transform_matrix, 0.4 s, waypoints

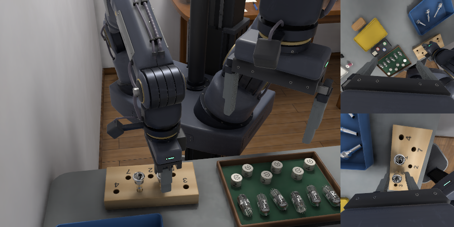R 400 167 64, 0 -1 -100, -65 -76 0, 44. L 399 356 296, 0 0 -100, 0 -100 0, 110. Camera 816 463 605, -67 -45 -59, -55 83 0
right matrix: 0.763 -0.646 0.000 0.400 -0.646 -0.763 -0.006 0.167 0.004 0.005 -1.000 0.064; gripper: 0.044
left matrix: 1.000 -0.001 -0.002 0.399 -0.001 -1.000 -0.002 0.356 -0.002 0.002 -1.000 0.296; gripper: 0.110

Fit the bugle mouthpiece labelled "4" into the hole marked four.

right matrix: 0.763 -0.646 0.000 0.408 -0.646 -0.763 -0.006 0.157 0.004 0.004 -1.000 0.105
left matrix: 1.000 -0.001 -0.001 0.399 -0.001 -1.000 -0.001 0.356 -0.001 0.001 -1.000 0.296
